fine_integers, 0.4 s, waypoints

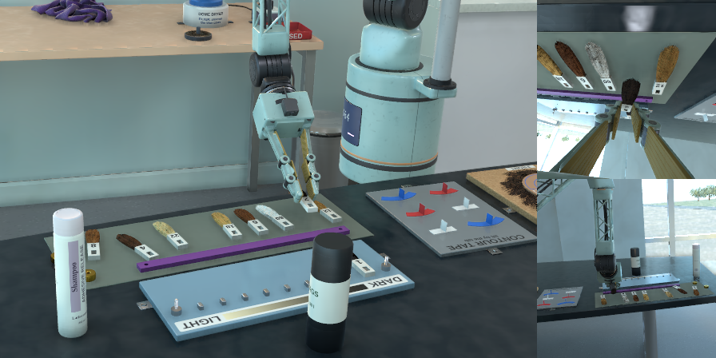R 498 565 77, 1 81 -58, -100 0 0, 23. Camera 1170 2195 839, -31 -87 -39, -95 32 5
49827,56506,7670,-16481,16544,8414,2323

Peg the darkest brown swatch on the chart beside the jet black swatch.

50965,71281,7995,-17375,15900,8799,2156
